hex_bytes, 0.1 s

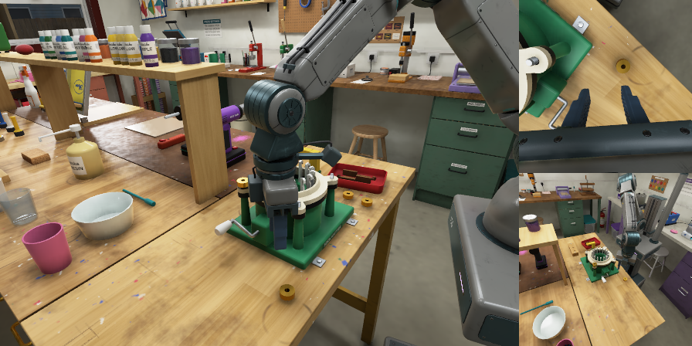R 17 334 432, 0 100 1, 12 1 -99, 41. Camera 1312, -2 44 90, 100 4 0

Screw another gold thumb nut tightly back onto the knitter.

8048878EA8067F96299FC
